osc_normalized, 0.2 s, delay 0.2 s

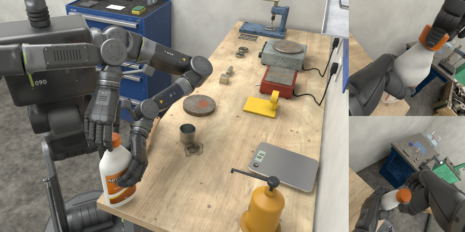R 411 125 1177, 0 0 -100, 85 -52 0, 53, tips 14 13 124, 21 80 125, 4 81 126, -12 81 122, -28 89 109. L 412 117 1042, 22 -83 -52, -97 -26 -1, 51, tips 14 -14 124, 20 -80 125, 4 -81 125, -13 -82 122, -28 -79 109. Camera 1048 51 1725, -74 29 -60, 36 93 1

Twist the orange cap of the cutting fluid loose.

[-0.002, 0.003, -0.001, -0.002, 0.001, -0.012, 0.04, 0.010, 0.027, 0.000, 0.000, -0.025, 0.000, 0.000, -0.033, -0.006, 0.000, -0.024, 0.000, 0.000, -0.013, -0.001, 0.000, 0.000, 0.000, 0.000, 0.000, 0.000, 0.24, 0.000, 0.000, 0.000, 0.000, 0.000, 0.000, 0.000, 0.000, 0.000, 0.000, 0.000, 0.000, 0.000, 0.000, 0.000]
